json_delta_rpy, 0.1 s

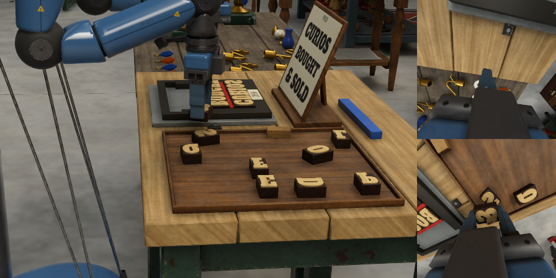R 355 -226 76, 0 -1 -100, -45 -89 1, 49. L 495 250 81, 0 0 -100, -99 13 0, 0. Base. Camera 39 -1546 536, 23 90 -36, 97 -24 2

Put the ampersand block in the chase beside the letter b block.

{"right": {"position": {"x": 0.3, "y": 20.5, "z": 0.2}, "rotation": {"roll": 0.0, "pitch": 0.0, "yaw": -9.0}, "grip": 0.41}}
